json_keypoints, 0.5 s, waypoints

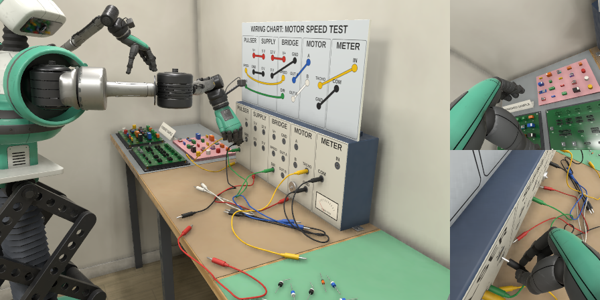R 643 -262 114, 40 20 -89, -32 -88 -34, 0, tips 15 36 124, 16 58 125, 7 45 63, -10 43 56, -22 42 51. L 511 113 353, 0 0 -100, -100 0 0, 96, tips 15 12 123, 21 -106 124, 4 -106 125, -13 -107 122, -28 -104 102. Base. Camera -320 -1164 510, 67 67 -31, 70 -71 -1
{"right": {"points": [595.0, -285.9, 221.3, 646.5, -253.0, 117.5, 640.1, -270.7, 110.7], "thumb": [14.9, 36.2, 124.0], "index": [15.9, 57.6, 125.1], "middle": [6.6, 44.6, 63.1], "ring": [-10.0, 43.1, 56.2], "little": [-21.7, 41.6, 51.0]}, "left": {"points": [511.1, 113.3, 473.4, 453.5, 112.9, 353.3, 569.5, 112.9, 353.6], "thumb": [15.1, 12.0, 123.1], "index": [21.1, -105.7, 124.2], "middle": [4.0, -106.2, 125.3], "ring": [-12.5, -106.9, 121.6], "little": [-28.1, -104.4, 102.2]}, "base": [0.0, 0.0, 0.000]}

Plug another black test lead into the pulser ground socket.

{"right": {"points": [600.8, -287.8, 221.0, 651.8, -254.5, 117.1, 645.5, -272.2, 110.3], "thumb": [16.5, 37.7, 123.4], "index": [16.0, 55.9, 124.4], "middle": [6.7, 43.5, 69.3], "ring": [-9.8, 40.9, 61.7], "little": [-20.7, 39.8, 55.8]}, "left": {"points": [512.1, 112.2, 473.0, 454.1, 112.2, 353.0, 570.1, 112.2, 353.0]}, "base": [0.1, 0.0, 0.000]}
